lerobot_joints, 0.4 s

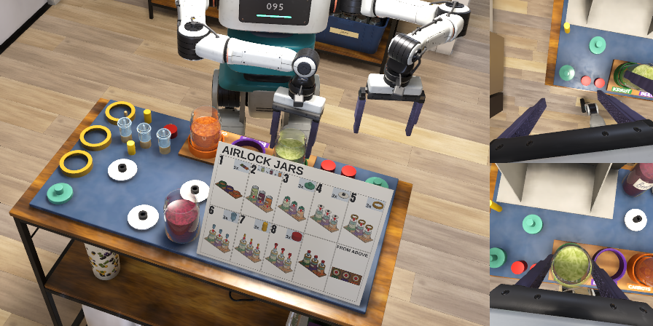R joints 96 -2 -90 76 -96 93 -85, 491 61 116, 20 -7 -98, -30 -95 0, 90. L joints 108 52 -92 92 102 -102 41, 481 299 197, 0 0 -100, 0 -100 0, 128. Torso joints 377. Base. Camera 1689 -67 1318, -69 0 -73, -4 100 4
{"right_j1.pos": 96.0, "right_j2.pos": -1.8, "right_j3.pos": -89.6, "right_j4.pos": 76.2, "right_j5.pos": -96.3, "right_j6.pos": 92.8, "right_j7.pos": -84.7, "right_grip.pos": 70, "left_j1.pos": 108.1, "left_j2.pos": 52.3, "left_j3.pos": -91.9, "left_j4.pos": 91.8, "left_j5.pos": 101.7, "left_j6.pos": -102.0, "left_j7.pos": 40.7, "left_grip.pos": 100, "t1.pos": 377.5, "forward.pos": 0.0, "left.pos": 0.0, "turn_left.pos": 0.0}

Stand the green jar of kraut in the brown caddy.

{"right_j1.pos": 95.6, "right_j2.pos": -1.7, "right_j3.pos": -89.9, "right_j4.pos": 76.2, "right_j5.pos": -96.6, "right_j6.pos": 92.4, "right_j7.pos": -84.6, "right_grip.pos": 82, "left_j1.pos": 108.1, "left_j2.pos": 52.3, "left_j3.pos": -91.9, "left_j4.pos": 91.8, "left_j5.pos": 101.6, "left_j6.pos": -102.0, "left_j7.pos": 40.7, "left_grip.pos": 100, "t1.pos": 377.6, "forward.pos": 0.0, "left.pos": 0.0, "turn_left.pos": 0.0}
